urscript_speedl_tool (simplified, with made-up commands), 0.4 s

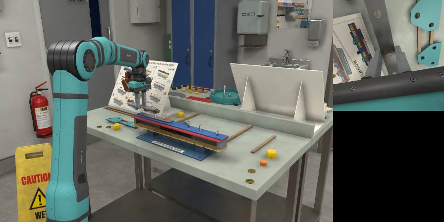R -138 400 1414, 0 100 0, -67 0 -74, 27. Base. Camera 477, -1 30 96, 100 3 0

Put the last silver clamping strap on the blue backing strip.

speedl(in_tool([0.227, 0.060, -0.095, 0.00, -0.01, 0.00]), a=5)
rq_move(255)
set_base([0.000, 0.000, 0.000])
